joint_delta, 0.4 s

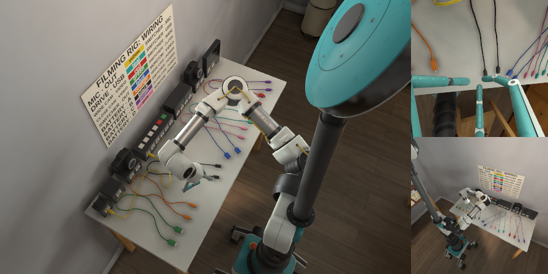R joints 117 22 -110 105 -72 98 8, 413 -88 95, -15 -38 -91, -33 -85 41, 24, tips 0 -29 167, 11 7 200, -12 7 200. Torso joints 247. Base. Camera 144 426 1367, 25 -47 -85, -88 -47 0

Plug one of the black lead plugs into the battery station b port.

R500507500504498499497499t500500500i500500500m500500499 B500483500
